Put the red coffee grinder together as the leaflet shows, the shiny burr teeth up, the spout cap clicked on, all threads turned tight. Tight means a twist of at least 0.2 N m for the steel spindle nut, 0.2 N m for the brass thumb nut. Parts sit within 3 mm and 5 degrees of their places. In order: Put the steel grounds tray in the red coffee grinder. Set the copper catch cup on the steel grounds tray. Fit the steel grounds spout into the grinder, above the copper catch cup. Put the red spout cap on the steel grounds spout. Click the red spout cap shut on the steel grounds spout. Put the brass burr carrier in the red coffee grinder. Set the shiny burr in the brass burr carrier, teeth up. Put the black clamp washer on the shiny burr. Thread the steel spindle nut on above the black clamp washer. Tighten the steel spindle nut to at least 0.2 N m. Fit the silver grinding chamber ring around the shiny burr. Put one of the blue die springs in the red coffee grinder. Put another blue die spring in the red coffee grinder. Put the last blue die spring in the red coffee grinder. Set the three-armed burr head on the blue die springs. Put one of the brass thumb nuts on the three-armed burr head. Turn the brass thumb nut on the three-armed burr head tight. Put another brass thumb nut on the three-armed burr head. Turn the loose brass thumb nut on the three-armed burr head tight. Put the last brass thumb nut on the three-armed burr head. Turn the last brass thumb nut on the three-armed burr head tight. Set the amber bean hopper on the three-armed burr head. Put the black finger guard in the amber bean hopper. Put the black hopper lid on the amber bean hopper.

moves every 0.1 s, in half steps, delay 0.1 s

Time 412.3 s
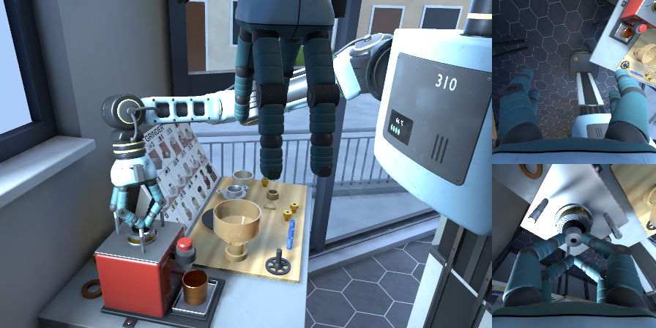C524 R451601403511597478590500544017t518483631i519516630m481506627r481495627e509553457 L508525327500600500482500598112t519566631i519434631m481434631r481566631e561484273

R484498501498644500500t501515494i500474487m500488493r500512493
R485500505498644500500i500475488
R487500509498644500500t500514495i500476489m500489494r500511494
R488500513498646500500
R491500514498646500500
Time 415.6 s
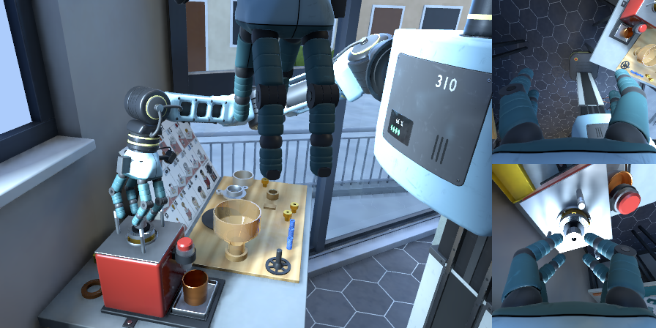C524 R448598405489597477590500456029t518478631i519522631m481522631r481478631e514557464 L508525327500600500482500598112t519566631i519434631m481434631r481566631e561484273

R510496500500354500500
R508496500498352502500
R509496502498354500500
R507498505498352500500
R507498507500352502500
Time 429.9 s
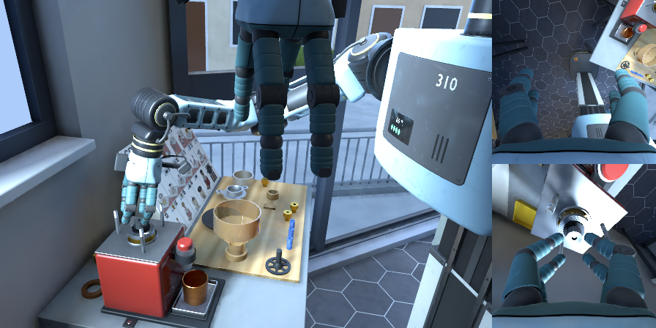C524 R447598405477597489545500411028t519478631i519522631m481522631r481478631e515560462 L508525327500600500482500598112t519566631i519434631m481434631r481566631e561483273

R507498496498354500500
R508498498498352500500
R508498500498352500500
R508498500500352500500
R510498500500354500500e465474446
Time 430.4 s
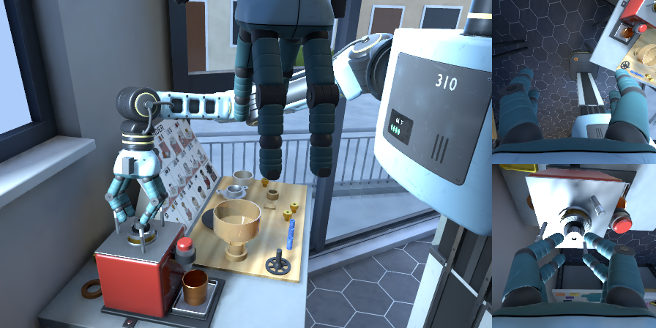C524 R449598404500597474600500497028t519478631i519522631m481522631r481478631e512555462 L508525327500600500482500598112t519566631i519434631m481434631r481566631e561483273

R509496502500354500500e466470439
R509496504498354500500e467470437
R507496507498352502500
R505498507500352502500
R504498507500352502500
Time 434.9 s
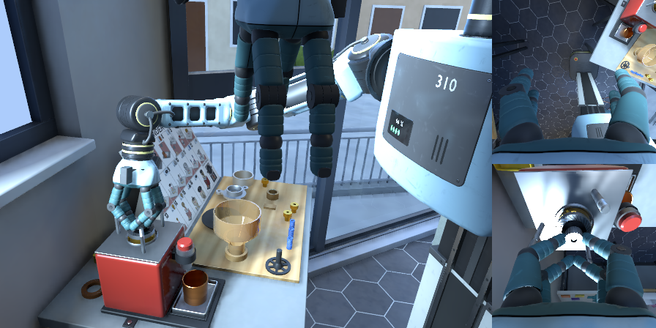C524 R448602402492597476595500470017t518483630i519517631m481505626r481494627e513558461 L508525327500600500482500598112t519566631i519434631m481434631r481566631e561484273

R491498514500644500500
R493498516498642500500
R497498517500644500500t500509497i500486495m500494497r500507497
R502498518500644500500t500499500i500499500m500500501r500499500
R503498516500620502500t500498500i500502500m500502500r500498500
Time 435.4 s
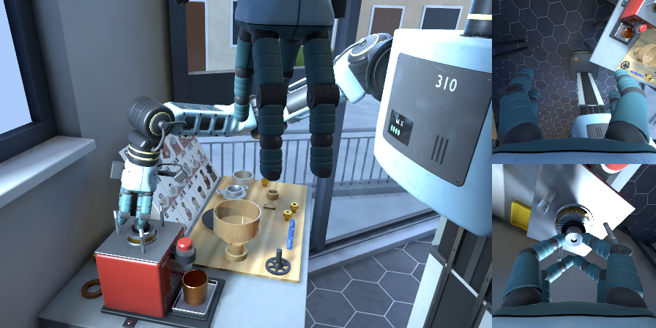C524 R445602405476597492532500405017t518484630i519517631m481505626r481494627e515562459 L508525327500600500482500598112t519566631i519434631m481434631r481566631e561484273

R504498509500574502500t500496500i500504500m500504500r500496500
hold
hold
Rm500507502r500494502
Rm500510503r500492503
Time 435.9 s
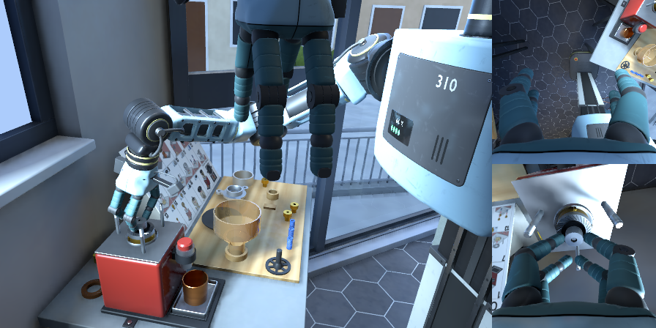C524 R445602408475597508469500405026t518479630i519521631m481509627r481489627e514564454 L508525327500600500482500598112t519566631i519434631m481434631r481566631e561484273

R502498500500496500500m500510503r500491503
R507490496500484500500t501499500m500507502r500493502
R511482494500462500500t501499501m500505502
R513478493500424500500m500503501
R513480491500388500500
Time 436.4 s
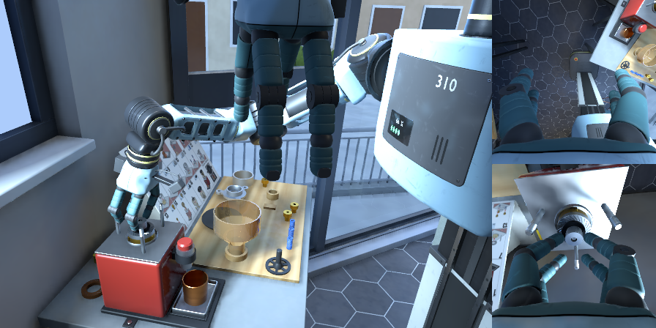C524 R446601407475597506477500403027t519478631i519522631m481520630r481480630e515563455 L508525327500600500482500598112t519566631i519434631m481434631r481566631e561484273

R511486494500366500500
R509494494500356500500
R507498495500354500500
R507498496500354500500
R507498496500354500500
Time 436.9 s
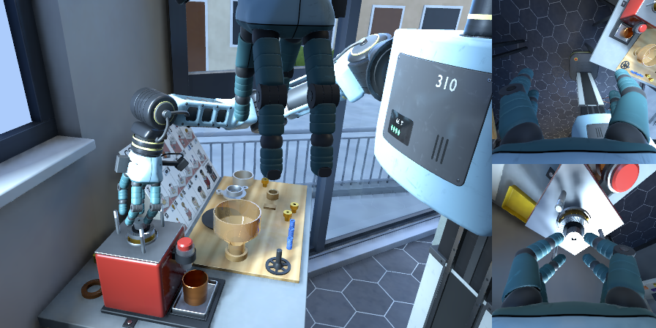C524 R448599405480597484563500423028t519478631i519522631m481522631r481479631e515559464 L508525327500600500482500598112t519566631i519434631m481434631r481566631e561484273

R508498498500354500500
R508498498498352500500e473478465
R508496500498352500500e468476453
R510498500498352500500
R511498502500354500500
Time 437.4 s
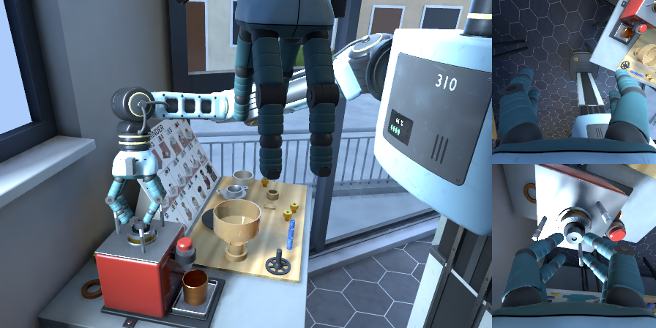C524 R449599404505597475598500519028t519478631i519522631m481522631r481479631e511554460 L508525327500600500482500598112t519566631i519434631m481434631r481566631e561483273

R509498504500354500500
R507496507500354502500
R505496507500352502500
R504498507500352502500
R502498508500352500500
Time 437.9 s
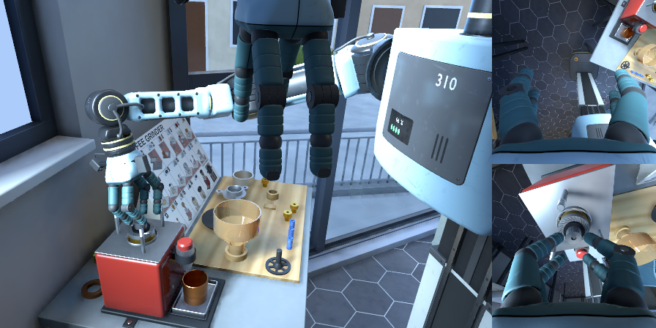C524 R451599406525597492530500595028t519478631i519522631m481522631r481479631e504547448 L508525327500600500482500598112t519566631i519434631m481434631r481566631e561483273

R502498508500354500500
R500496508500354500500
R499498506500354500500
R497498505500354500500
R497500505500354500500e503498526
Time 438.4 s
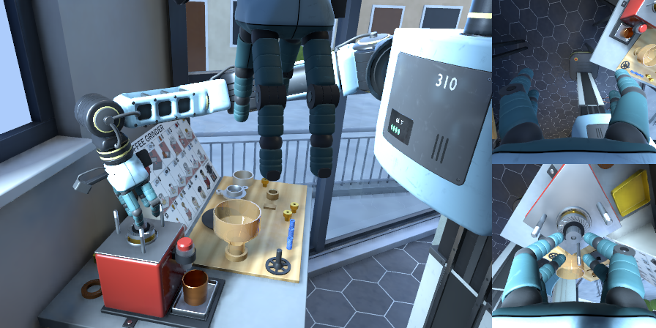C524 R451598408518597518430500572028t519478631i519522631m481522631r481479631e502543444 L508525327500600500482500598112t519566631i519434631m481434631r481566631e561483273

R495504507500354500500
R495510507500358500500
R494516509500384500500
R494520511500416500500t500506500i500495500m500496500r500504501
R496516509500454500500
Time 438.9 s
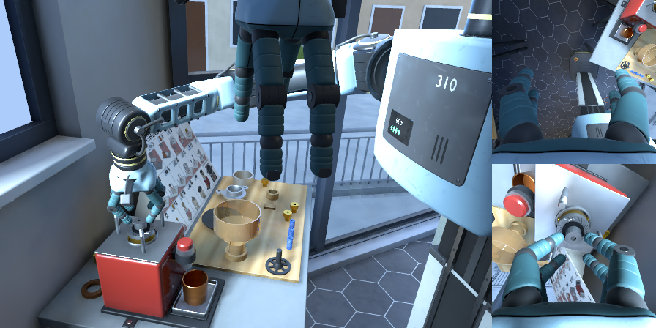C524 R448600409494597525403499477028t519478631i519522631m481522631r481479631e504542452 L508525327500600500482500598112t519566631i519434631m481434631r481566631e561484273

R497508507500478500500t500506500i500495500m500496500r500504500
Rt500502499i500498499m500499500r500501499
Rt500513495i500482493m500484494r500517493
Rt500522489i500468483m500471485r500530484
Rt500525487i500464479m500469481r500532481
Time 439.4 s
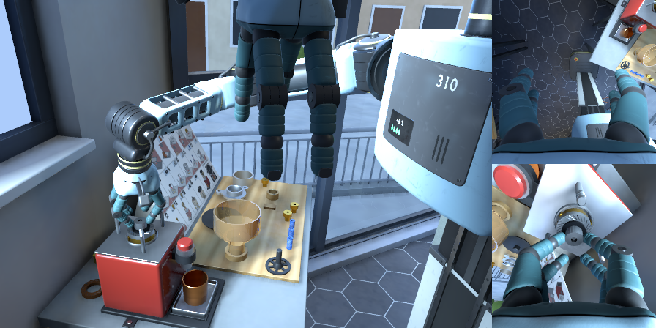C524 R447602410489597523410500457020t519482631i519519631m481515630r481486630e504542455 L508525327500600500482500598112t519566631i519434631m481434631r481566631e561484273

Rt500523489i500467481m500481488r500519488
Rt500520490i500469483m500483490r500516490
R504498501500526500500t499519492i500471485m500485492r500515492
R511498502500572500500m500486492r500514492
R515498501500612500500t500518492i500472486
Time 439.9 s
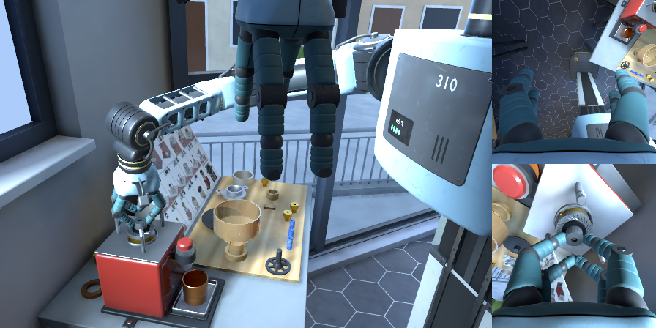C524 R448602410489597523408500460017t519484630i519517631m481506626r481495626e504542454 L508525327500600500482500598112t519566631i519434631m481434631r481566631e561484273

R518498500500634500500t500518492m500486492r500513492
R518498497500642500500i500473487m500487493r500513493
R517498495500644500500
R517500491500644500500e499516472
R514500489500644500500e503518483
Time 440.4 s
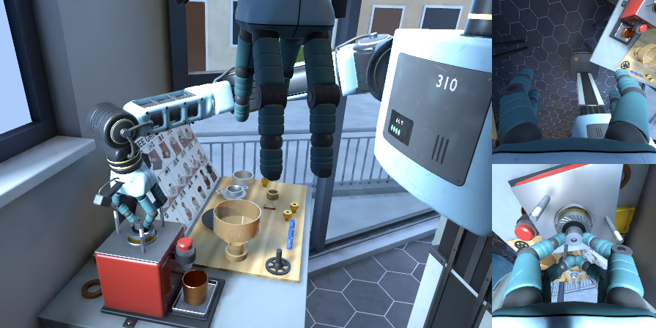C524 R451602410512597522412500548018t519483630i519517631m481506627r481495626e503544447 L508525327500600500482500598112t519566631i519434631m481434631r481566631e561484273

R511498486500644500500e505518493
R507498484500644500500t500518492i500474487r500512493e507518507
R503500485500644500500
R501498484500642500500m500488493
R497498486500644500500
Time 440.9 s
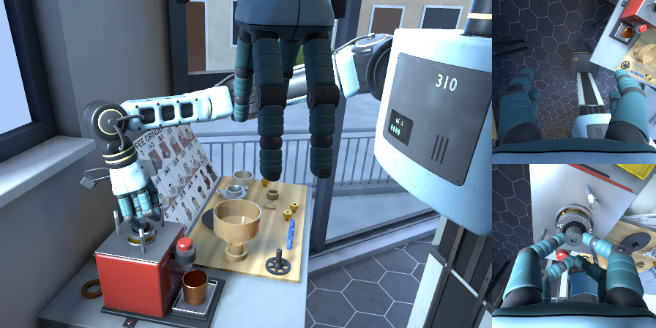C524 R453602406526597501498500600018t518483630i519517631m481506627r481495626e504548447 L508525327500600500482500598112t519566631i519434631m481434631r481566631e561484273

R493498487500644500500
R492500489500644500500
R488500492498644500500
R487498494498644500500e530532537
R485498497498644500500e529532531
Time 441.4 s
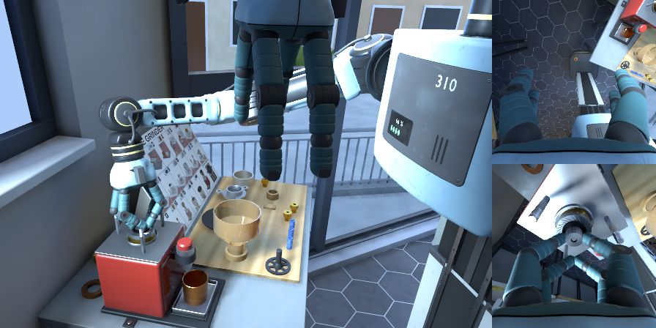C524 R451602403513597479586500551018t518483630i519517631m481506627r481495626e509553456 L508525327500600500482500598112t519566631i519434631m481434631r481566631e561484273

R486498501500644500500e527530523
R487498505500644500500
R487498509500644500500
R490498510500642500500
R493498514500642502500i499473487m500487493r500513493
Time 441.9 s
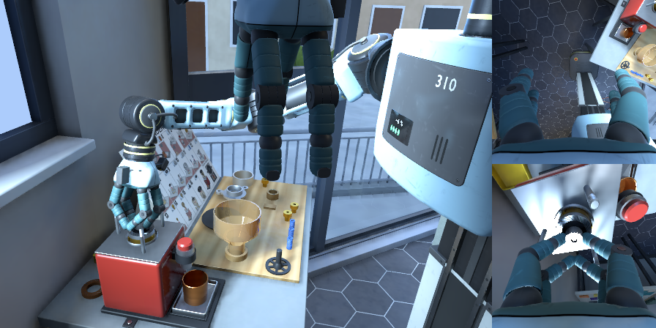C524 R447602403488597478587500451018t518483630i519517631m481506627r481495626e514559461 L508525327500600500482500598112t519566631i519434631m481434631r481566631e561484273

R495498515500644502500
R497498517500644502500t500509497i500485495m500493497r500507497
R500498518500644500500t501500500i500499500m500501500r500499500
R503498514500620500500t500498500i500502500m500502500r500498500
R504498509500576502500t500496500i500503500m500504500r500496500
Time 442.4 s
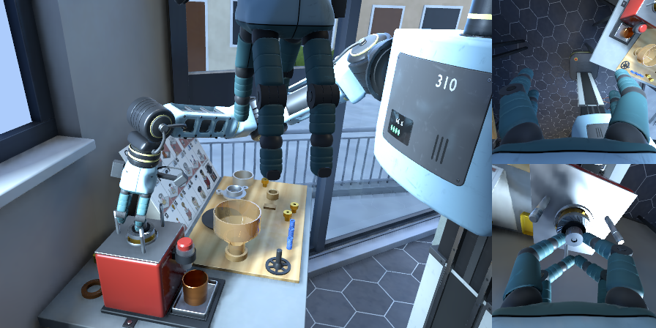C524 R445602406475597500501500400020t518482631i519519631m481507627r481495627e515563457 L508525327500600500482500598112t519566631i519434631m481434631r481566631e561484273

Ri500503499
Rt500498500i500502500m500504501r500496501
Rm500507502r500491502
Rm500509503r500490503
R502498500500496500500m500508503r500491503
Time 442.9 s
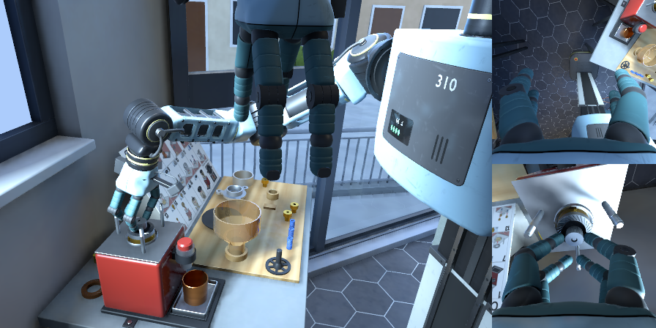C524 R445602408475597508469500405027t518479631i519522631m481512628r481489628e514564454 L508525327500600500482500598112t519566631i519434631m481434631r481566631e561484273

R506490497500482500500t500499500m500506502r500494502
R511482494500460500500
R513478493500422500500r500497501
R513480491500386498500
R511488494500362498500m500501500
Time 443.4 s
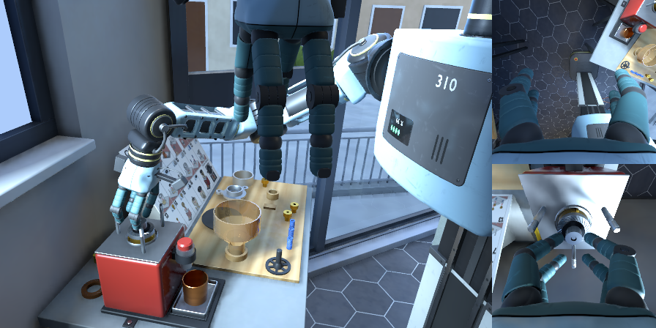C524 R446600407474597503489500401028t518478631i519522631m481521631r481479630e515563457 L508525327500600500482500598112t519566631i519434631m481434631r481566631e561484273

R509494494500352500500
R507498495498350500500e498482519
R507498495498350500500e491482504
R507502493498350500500
R509508492498354500500
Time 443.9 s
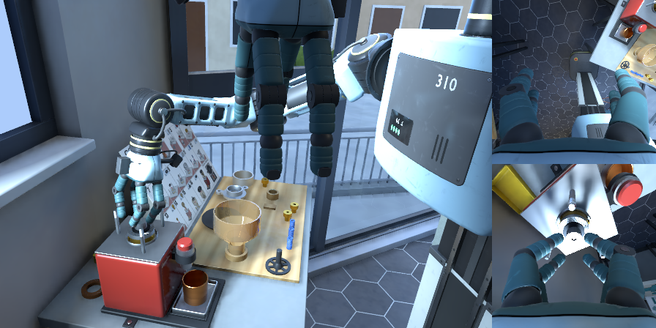C524 R448599405485597480580500441028t518478631i519522631m481522631r481478631e515559464 L508525327500600500482500598112t519566631i519434631m481434631r481566631e561484273

R510516488498380500500
R510520488500414500500t500504500i500495500m500496500r500505500
R508516490500452502500
Rt500504500i500495500m500496500r500505500
Rt500499500i500499500m500496500r500504500
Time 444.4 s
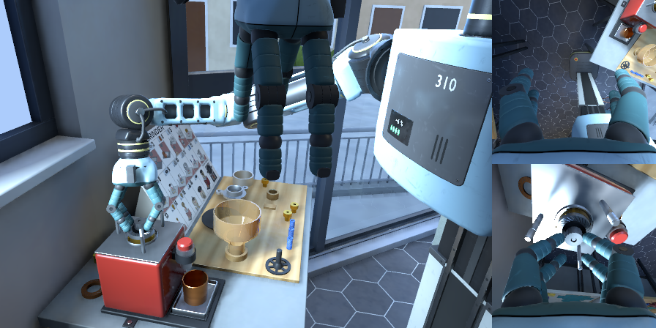C524 R450602402505597475599499516023t518480631i519519631m481519631r481481631e511555459 L508525327500600500482500598112t519566631i519434631m481434631r481566631e561484273

Rt500511496i500482493m500484494r500516494
Rt500522489i500466481m500469483r500531482
R500498500500508500500t500530483i500457469m500462472r500538471
R496498501500546500500t501528485i500459472m500473480r500527479
R492498502500590500500t501527486i500459473r500527481
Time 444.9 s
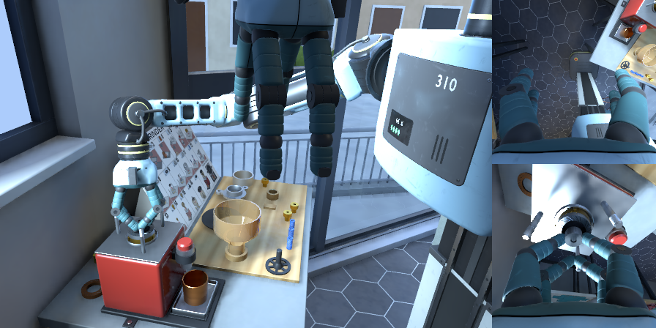C524 R450603402505597475598500518017t518483629i519517630m481505626r481495626e511556459 L508525327500600500482500598112t519566631i519434631m481434631r481566631e561484273

R489498504500624500500m500474481r500526481
R487498507500638500500i500460473e518524509
R487498509500642500500
R487498509500644502500t500526487i500460474m500475482r500526482
R490498512500644502500t500525488i500461475m500475483r500525483
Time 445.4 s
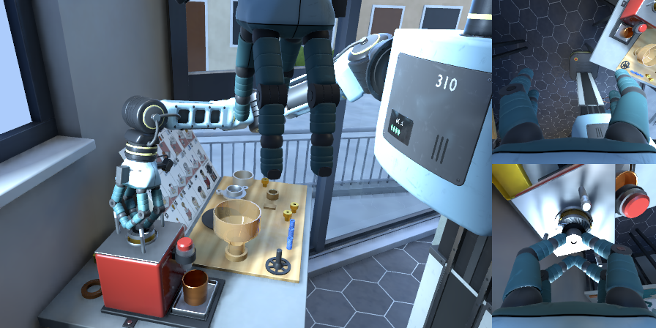C524 R447602403486597479581500442016t519484629i519516630m481505626r481496626e515559462 L508525327500600500482500598112t519566631i519434631m481434631r481566631e561484273

R494498513500644502500t500524488i500462476m500476484r500524483
R497498517500644502500
R500498518500636500500t502525488i500463477m500477485r500523484
R503498514500598500500
R511498506500554500500t502522489i500465479m500478486r500522486
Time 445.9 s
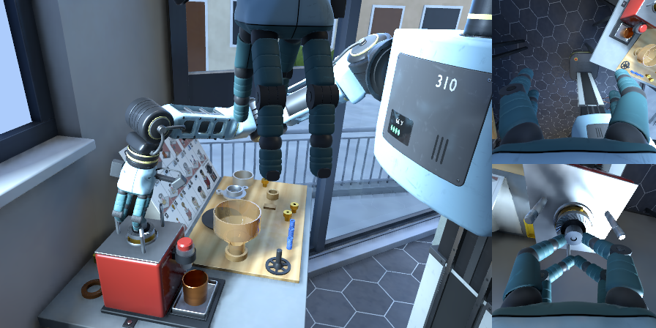C524 R444603407474597502492500400016t517484630i519516630m481505626r481495626e514563456 L508525326500600500482500598112t519566631i519434631m481434631r481566631e561484273

Rt502521490i499467481m500480488r500520487
Rt501518491i500471483m500482489r500518489
Rt501517493i500473485m500484491r500516491
Rt501515493i500474486m500486492r500514492
Rt501508497i500486494m500492496r500508496
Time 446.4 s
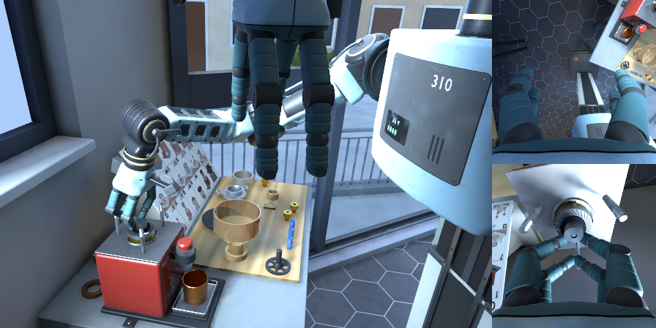C524 R443602408475596508468500405013t517485630i519515630m481506626r481495627e514564454 L508525327500600500483500598112t519566631i519434631m481434631r481566631e561484273

Rt500501500i500499500m500499500r500501500
Rt500498500i500502500m500502500r500498500
Rt500496500i500503500m500504500r500496500
R508498498i500501499
Ri500500499
hold
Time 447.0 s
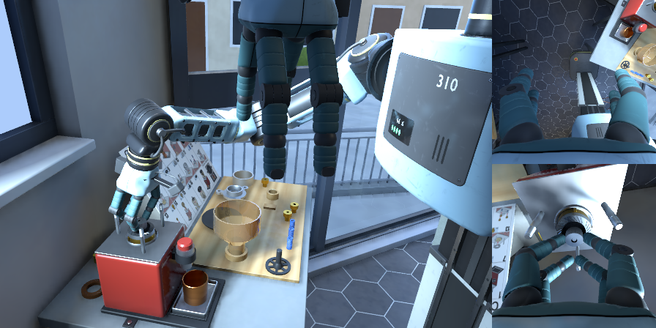C524 R446602407475597508469500405023t517481630i519520631m481509627r481492627e515564454 L509524327500600500482500598112t519566631i519434631m481434631r481566631e561484273

Rt500501500
R504494499500492500500
R511484496500478500500
R513478493500450500500
R515478493500416500500
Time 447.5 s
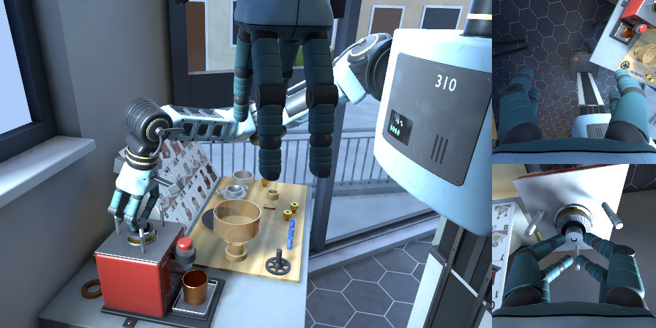C524 R446602407475597507473500404022t517481630i519520630m481510627r481491627e514564455 L508525327500600500482500598112t519566631i519434631m481434631r481566631e561484273

R509488492500390500500i500501500m500503501r500496501
R504500491500376500500t501498500m500507502r500492502
R498510490498386500500t501497501i500502501m500509503r500490503
R496518489498412500500m500508503r500492503
R496518491498444500500t501503501i500496500m500500502r500500502
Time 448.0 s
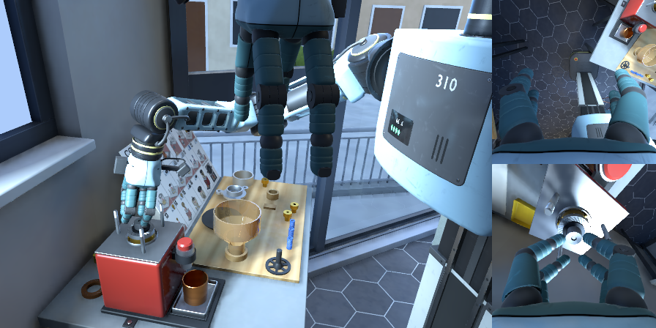C524 R447600405477597489544500410025t518480630i519521631m481516629r481484629e515560462 L508525327500600500482500598112t519566631i519434631m481434631r481566631e561484273

R498510492500470500500i500495500m500498501r500502501
Rt501505500i500495500m500497501r500504501
Rt500505498i500492498m500493498r500507498
Rt500517492i500475488m500477489r500523488
Rt500526486i500463476m500465477r500534477
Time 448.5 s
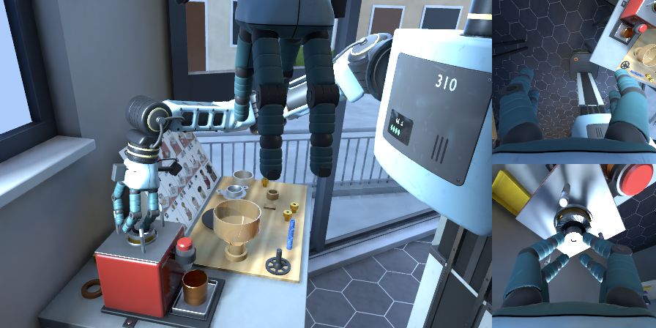C524 R446602404481597483566500425020t519482631i519518631m481515631r481485631e515560462 L508525327500600500482500598112t519566631i519434631m481434631r481566631e561484273

R500500502500522500500t500523488i500465479m500474483r500526483
R499498506500558500500t500521490i500468481m500481488r500519488
R498498511500590500500t500520491i500469482m500482489r500518489e502518479
R498498513500610502500
R499498515500616502500t500519491
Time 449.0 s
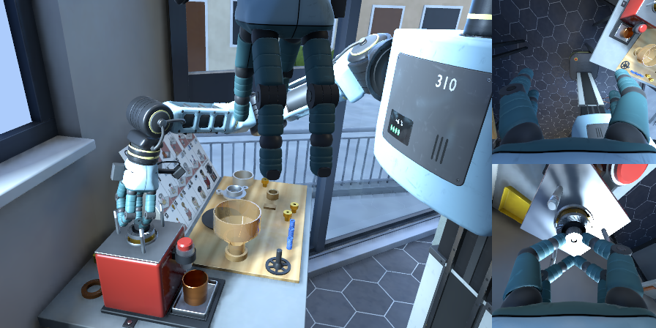C524 R445602404477597488544500410017t518484630i519517630m481505626r481495626e515561461 L508525327500600500482500598112t519566631i519434631m481434631r481566631e561484273

R501498514500618500500
R500498512500598502500
R496498509500564502500
Rt501521490i500467481m500481488r500520488
Rm500480487r500520487
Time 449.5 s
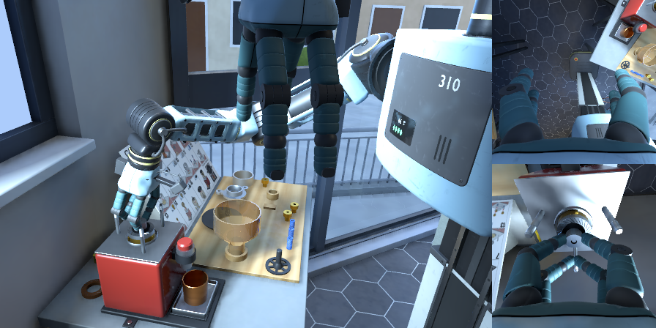C524 R446602407475597507473500404017t518483630i519516630m481505626r481495626e515564454 L509525326500600500482500598112t519566631i519434631m481434631r481566631e561484273

R498498502500502500500t501523489i500466480m500479486r500521486
hold
hold
Rt500517492i500473486m500484490r500516490
Rt500506498i500490497m500494497r500506497
Rt500499500i500501500m500501500r500499500
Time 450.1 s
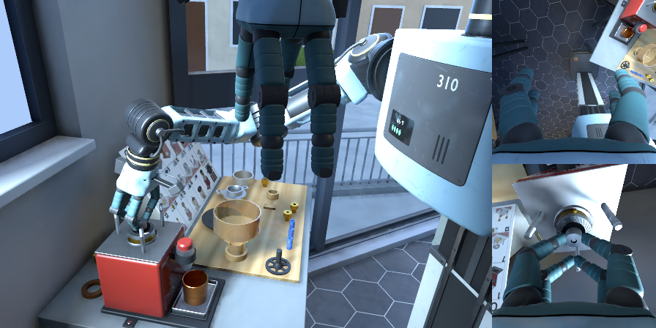C524 R446602407476597508469500405017t518483630i519516630m481505626r481495626e515564454 L508525327500600500482500598112t519566631i519434631m481434631r481566631e561484273

Rt500497500i500503500m500503500r500497500
Ri500503500m500503500r500497500
hold
R504498501500498500500
R508490498500484500500m500506502r500493502
